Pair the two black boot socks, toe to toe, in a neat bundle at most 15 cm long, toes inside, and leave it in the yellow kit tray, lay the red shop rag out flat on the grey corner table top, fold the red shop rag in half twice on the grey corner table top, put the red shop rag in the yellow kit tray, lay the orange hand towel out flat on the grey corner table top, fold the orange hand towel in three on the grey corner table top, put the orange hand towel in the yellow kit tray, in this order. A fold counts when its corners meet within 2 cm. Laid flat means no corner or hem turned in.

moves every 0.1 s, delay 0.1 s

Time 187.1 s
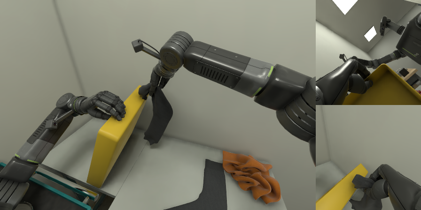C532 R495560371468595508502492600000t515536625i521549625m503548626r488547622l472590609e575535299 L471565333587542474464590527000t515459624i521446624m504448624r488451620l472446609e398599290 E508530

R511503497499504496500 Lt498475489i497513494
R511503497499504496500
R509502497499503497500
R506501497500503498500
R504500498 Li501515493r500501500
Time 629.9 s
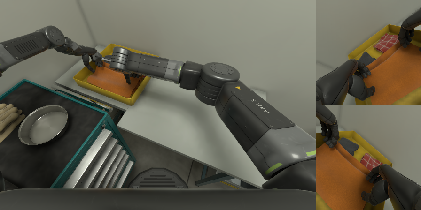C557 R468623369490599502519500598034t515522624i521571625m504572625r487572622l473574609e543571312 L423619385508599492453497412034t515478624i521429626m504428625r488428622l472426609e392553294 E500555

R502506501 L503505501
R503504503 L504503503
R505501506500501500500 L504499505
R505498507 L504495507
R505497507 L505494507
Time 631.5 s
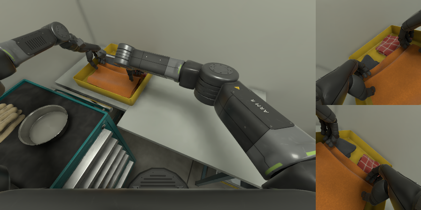C557 R471623375490599502520500598034t515522624i521571625m504572625r487572622l473574609e542571312 L425618391508599492453497412034t515478624i521429626m504428625r488428622l472426609e398555299 E500555

R502480497500499500500e503488503 L499486497
R506479493502496499500 L495485498503503500500
R511480488504493497500 L489485500505507499500
R517482483506489496500 L483485503508510499500
R521482480507487495500 L479485504510512498500
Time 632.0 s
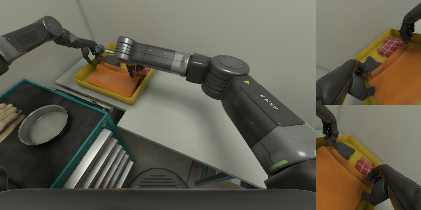C557 R474613372493600506511495599034t515522624i521571625m504572625r487572622l473574609e550566315 L421612391508600497446502416034t515478624i521429626m504428625r488428622l472426609e396554297 E500555

R523482478508486495500 L477486504511513498500
R522483478508486495500 L477486503511514498500
R519486481506488496500 L481488503509512498500
R515489486504491497500 L486491502507509499500
R508493492502495498500 L493495501
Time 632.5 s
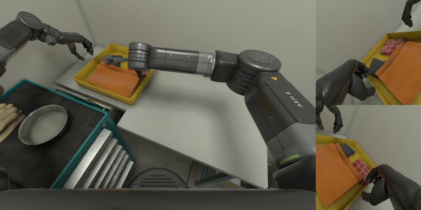C557 R483607364497599516492484598034t515522624i521571625m504572625r487572622l473574609e564564316 L412606394512599510432516428034t515478624i521429626m504428625r488428622l472426609e395557297 E500555

R504497497 L498497500502502500500
hold
hold
L501498498
L503498498499499501500t500499500i500501500m500501500r500501500l500501500
L508499498498498502500
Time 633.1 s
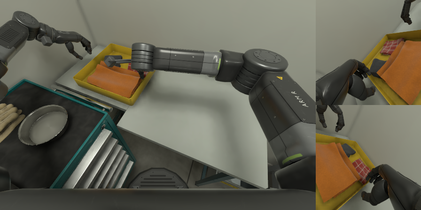C557 R484606363498598517488483598034t515522624i521571625m504572625r487572622l473574609e567563315 L410606394513598512430518431034t515478624i521429626m504428625r488428622l472426609e397558298 E500555

L516501498495495504500e500491500
Re499496501 L524502497492493506500m500501500e503487503
L531503497489491507500e509483507
L535504497488491508500e515486510
L536505497488490509500e520486515
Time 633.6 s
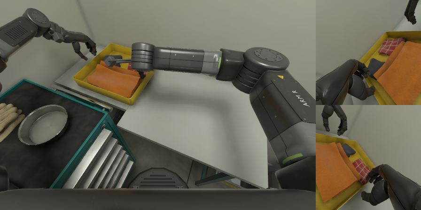C557 R484606363498599517489483598034t515522624i521571625m504572625r487572622l473574609e567562315 L419608394504600501436503423032t515477624i521430626m504430625r488429622l472427609e399552300 E500555

L535505496488490509500
L535504496487489509500
L536505496487489509500
L535504497488490509500
L534505497488491509500
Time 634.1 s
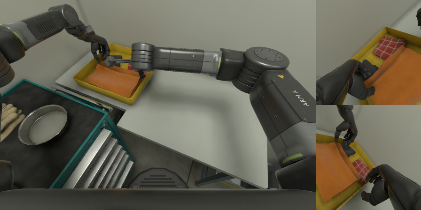C557 R484606363498599517489483598034t515522624i521571625m504572625r487572622l473574609e567562315 L433610392492598482450481416032t515477624i521430626m504430625r488429622l472427609e408547306 E500555

L528504497490492507500
L522503497492494505500
L513501498496496503500
hold
L502499498
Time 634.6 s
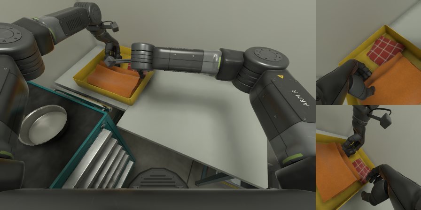C557 R484606363498599517489483598034t515522624i521571625m504572625r487572622l473574609e566562315 L445612391486593466463463415032t515477624i521430626m504430625r488429622l472427609e424547312 E500555

hold
hold
R498502505498502500500t500503500i500497500m500498500r500497500l500497500 L496498501501502500500t500498500i500502500m500502500r500502500l500502500
R495506513495504500500t500504500i500498500m500499500 L490498504503504498500t500496499i500503499m500501500
R490511524490507500500t501513498i500494499m500497500 L481498508506507496500t500498500i500502500m500501500
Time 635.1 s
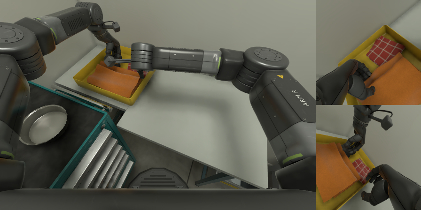C557 R484606363498599517489483598033t515523624i521571625m504571625r487572622l473573609e566562315 L445612391485593466463463415031t515476624i521430626m504430625r488429622l472428609e423547312 E500555

R486515532487510500500t500501500i500499500m500500501 L474498510509509495500t500495499i500503499
R484516534486511500500t500508498i500495499m500497499 L472497511509510495500t500501500i500500501m500501500
R485517533486511500500t499494501i500502501m500499500 L473497511509510495500i500499500
R488517529488510501500 L477500510508509496500
R491519525490508501500 L482504508507508497500
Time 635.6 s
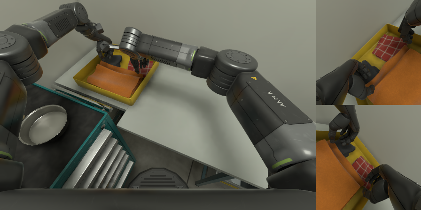C557 R478613377500600496504504600021t515531623i521566625m504568625r487569622l473571609e547563314 L434612396489597480449477417027t515474624i521432626m504432625r488431622l472429609e419551310 E500555

R495520516494506501500 L489511504505506498500
R499521507 L495515501
R501519501500501500500 L499517499
R502515499 L502515498
R502510498 L502510497
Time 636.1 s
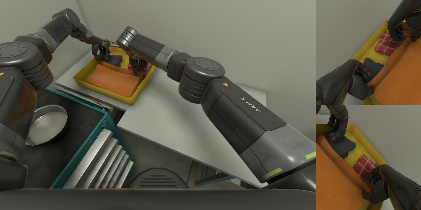C557 R475623383498599486512514598028t515525624i521569626m504568625r487569622l473571609e530565309 L428618400491599487442484420028t515475624i521431625m504432625r488431622l472429609e422557311 E500555

R501507498 L500507496
R500504498 L500503497
hold
hold
hold
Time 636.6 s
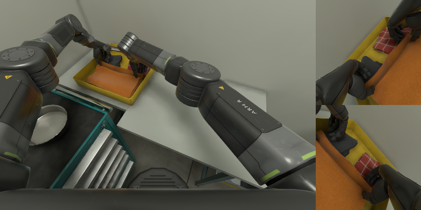C557 R474627384498599486512514598028t515525624i521569626m504568625r487569622l473571609e528567309 L428622400490599487442484420028t515475624i521431625m504432625r488431622l472429609e424560312 E500555

L502498497
hold
hold
R502498497
hold
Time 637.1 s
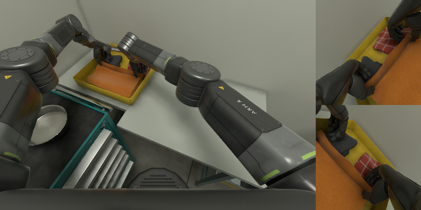C557 R474627384498599486512514598028t515525624i521569626m504568625r487569622l473571609e528567309 L428622399490599487442484420028t515475624i521431625m504432625r488431622l472429609e423560311 E500555

hold
hold
Rt500504500i500495500m500497500r500496500l500497500 Lt500498500i500503500m500503500r500504500l500504500
Rt500505500i500493500m500495500r500495500l500495500 Lt500497500i500504500m500504500r500505500l500505500
Rt500505500i500493500m500495500r500495500 Li500504500m500504500r500505500l500505500
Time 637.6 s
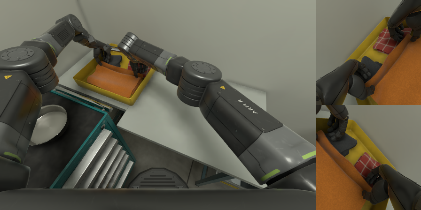C557 R475627383498599486512514598025t515527624i521566626m504567625r487567622l472569609e529567309 L428622399490599487442484420026t515474624i521433625m504433625r488433622l472431609e423559311 E500555

Rt500505500i500493499m500495500r500495500l500495500 Lt500497500i500505500m500504500r500505500l500505500
Rt500504500i500493500m500495500r500495500l500495500 Lt500497500i500505500m500504500r500505500l500505500
Rt500504500i500494500m500495500r500495500 Li500505500m500504500r500505500l500505500
Rt500505500i500494500m500495500r500495500l500496500 Lt500497500i500505500m500504500r500505500l500505500
Rt500505500i500493499m500495500r500495500l500496500 Lt500497500i500505500m500504500r500505500l500505500
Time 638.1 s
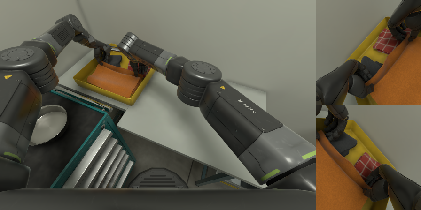C557 R475627383498599486512514598009t515534624i521556626m504559625r487559622l472562609e529567309 L428622399490599487442484420015t515470624i521440625m504440625r488441622l472439609e423559311 E500555

Rt500505500i500494499m500495500r500494500l500496500 Lt500496500i500505500m500504500r500506500l501505500
Rt500505500i500494499m500495500r500494500l500496500 Li500505500m500505500r500506500l501505500
Rt500506500m500495500r500494500l500495500 Lt500496500i500505500m500505500r500506500l500505500
Rt500508499m500494499r500494500l500495500 Lt500496500i500506499m500505500r500506500l500505500
Rt500506499m500494499l500495500 Lt500496500i500506499m500505500l500505500
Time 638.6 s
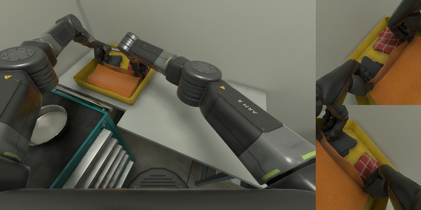C557 R475627383498599486512514598000t515537626i522551626m504552626r487551622l472555609e529567309 L428622399490599487442484420003t515465624i521447626m504447625r487450622l472447609e423560311 E500555

Rt501513496i499492497m500497498l501495500 Lt500495500i500505499m500505500
R501497499t502522492i498488495m501495497 L502497497t500494500m500505500
R501496498t502527489i498485494m501494496 Lt500497499i500503499m500501499
R501496498l500499500 L501496498t501487496i499508497m500504498
R502496498 L500496498t502479493i498513495m501506497
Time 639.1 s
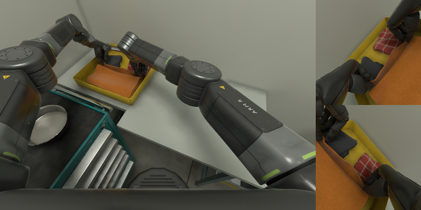C557 R474626383498599486512514598000t515540625i522551626m504550625r487547622l473549609e529567309 L428621399490599487442484420000t515465625i521450626m504450626r487453622l472451609e423559311 E500555

Lt502474490i498515494m501508496
L502497497
R501498498 Lt503475490
hold
hold
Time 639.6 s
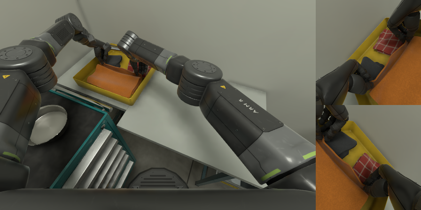C557 R475626383498599486512514598000t515540625i523550626m504550625r487547622l472549609e529567309 L428621399490599487442484420000t515464625i520450626m505452625r487453622l472451609e423559311 E500555

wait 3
L501498496
hold
L501498496
hold
hold
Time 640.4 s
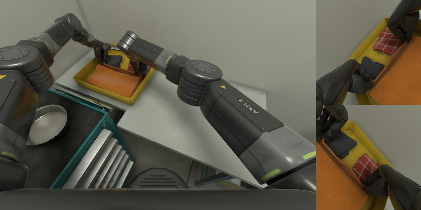C557 R475626383498599486512514598000t515540625i523550626m504550625r487547622l472549609e529567309 L428621399490599487442484420000t515464625i520450626m505452625r487453622l472451609e421559311 E500555

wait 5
R502497498 L501496497
R501494497 L501494497
R501490496 L500490496e494492498
R500486494 L500487494e490489497
R500483493 L499483492
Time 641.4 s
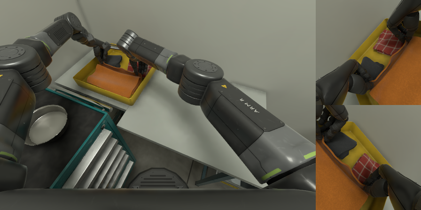C557 R474624383498599486512514598000t515540625i523550626m504550625r487547622l472549609e530566309 L428619399490599487442484420000t515464625i520450626m505452625r487453622l472451609e419557310 E500555

R498479491501500500500 L499480491501500499500
R497478489502500500500e509488505 L497478490502501498500
R497476487504499499500e513489505 L496478489504502497500
R497473484506499499500e515489506 L496477488505503495500
R496471482508499499500e516490505 L495477487507503494500
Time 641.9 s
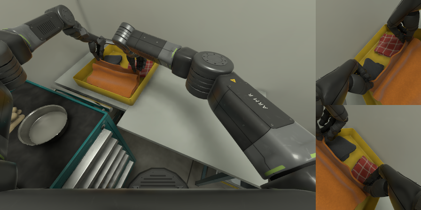C557 R473614379499600490512510599000t515540625i523550626m504550625r487547622l472549609e537561313 L427610395493599491440488421000t515464625i520450626m505452625r487453622l472451609e406550304 E500555

R495469481509499499500 L495476486508503493500
R495469481509498499500 L494476486508503494500
R496467482509498499500 L495473487507504494500
R496466483508498499500 L495471488507503494500e480494483
R497463486508499499500 L497467489506503494500e483493483
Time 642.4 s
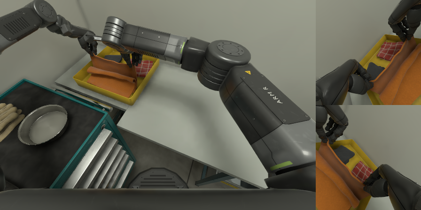C557 R471601372500600504510496599000t515540625i523550626m504550625r487547622l472549609e542557315 L424600390501600502436503423000t515464625i520449626m505452625r487453622l472451609e395547296 E500555

R497460488507499500500 L497463490506502495500e485490485
R498458490506499500500e501470499 L498459491505502495500e491490489
R499456491506499500500e500465498 L497456492504501496500e492489489
R499455492506499499500e498468497 L498455493504501496500e494490491
R499455492506499499500e498471496 L498454493504501496500e496488493
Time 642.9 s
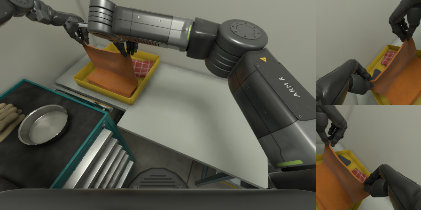C557 R469583367501599515508485599000t515541625i523550626m504550625r487547622l472549609e544545315 L423583387510599511434515426000t515464625i520449626m505452625r487453622l472451609e388543289 E500555

R499455493505499499500e498467494 L499455493504502496500e498488494
R499455493505499500500e498466492 L498455493504501496500e497488494
R500454493505499500500e498470492 L499454493504501496500e499488496
R500454494505499500500e498469490 L500454494504501497500
R502454495504499500500e497468489 L502454495503501498500
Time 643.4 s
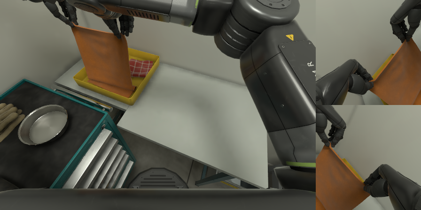C557 R468562365501597524506476597000t515541625i523550626m504550625r487547622l472549609e544530312 L422562384517597518434525429000t515464625i520449626m505452625r487453622l472451609e386537285 E500555

R503454496503500500500e497470488 L503454496502500498500
R504455496503500500500e496475489 L503454496502500498500
R503455495503500500500e495473486 L503455496502500498500
R503454495503500500500e495471484 L503454496502500498500
R503455495503500500500e494474484 L503455495502500498500
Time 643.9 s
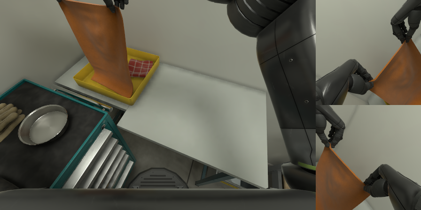C557 R469541363501596530506470595000t515541625i523550626m504550625r487547622l472549609e544516307 L422541383521595522435530431000t515464625i520449626m505452625r487453622l472451609e388529286 E500555

R503458496503500500500e494480487 L503458496502500498500
R503465497503500500500 L503465496502500499500
R503474498 L503474498
R503483498502500500500 L502482498501500500500
R502491498
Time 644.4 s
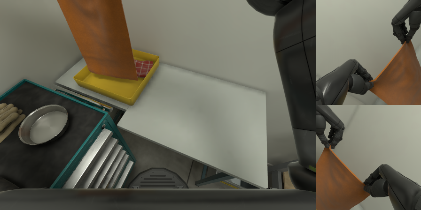C557 R469523363502594534505466594000t515541625i522550626m504550625r487547622l472549609e542507301 L423523382523594524436534431000t515464625i520450626m505452625r487453622l472451609e393522288 E500555

R501495498i497486494 L501495498
hold
hold
hold
hold
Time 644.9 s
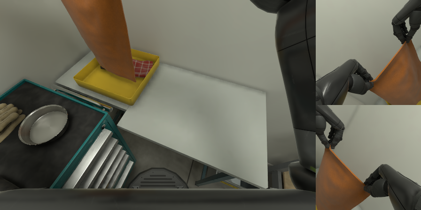C557 R469521362502594534505466594000t514541625i521551626m504550625r487547622l472549609e541506300 L423521382523594525436534431000t515464625i520450626m505452625r487453622l472451609e394521288 E500555

R502499499
L502499500
hold
hold
hold
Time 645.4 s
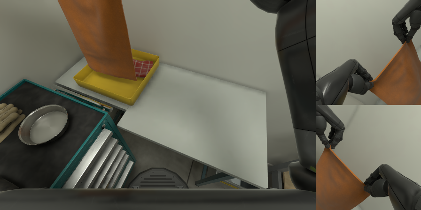C557 R469521362502594535505465594000t514541625i521551626m504550625r487547622l472549609e541506300 L423521382523594525436534431000t515464625i520449626m505452625r487453622l472451609e395521288 E500555

hold
hold
hold
hold
hold
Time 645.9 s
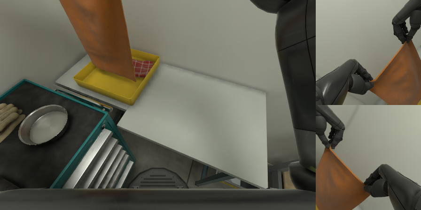C557 R469521362502594535505465594000t514541625i521551626m504550625r487547622l472549609e541506300 L423521382523594525436534431000t515464625i520450626m505452625r487453622l472451609e395521288 E500555

hold
hold
hold
B497500493
B490501480
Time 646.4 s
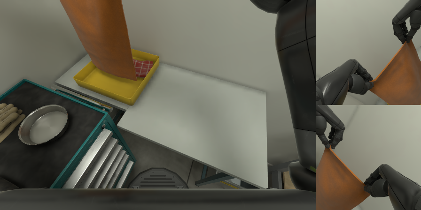C557 R469521362502594535505465594000t514541625i521551626m504550625r487547622l472549609e541506300 L423521382523594525436534431000t515464625i520449626m505452625r487453622l472451609e395521288 E500555

R502498497500500500500 B482503463
B475505449
B470506437
B467506431
B465507428
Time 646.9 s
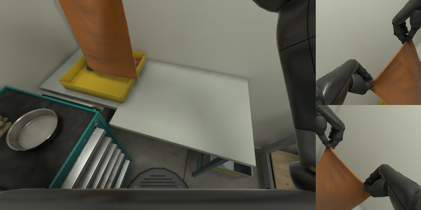C557 R469521362502594534505466594000t514541625i521551626m504550625r487547622l472549609e541506300 L423521382523594525436534432000t515464625i520450626m505452625r487453622l472451609e394521287 E500555

B467506432
B471506438
B477504450
B483503463
B490501480
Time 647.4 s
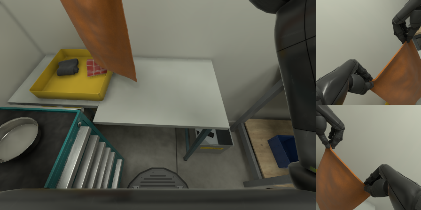C557 R469521363502594534505465594000t514541625i521551626m504550625r487547622l472549609e542506300 L423521383523594525436534432000t515464625i520450626m505452625r487453622l472451609e395521290 E500555

hold
hold
B500500500
hold
hold
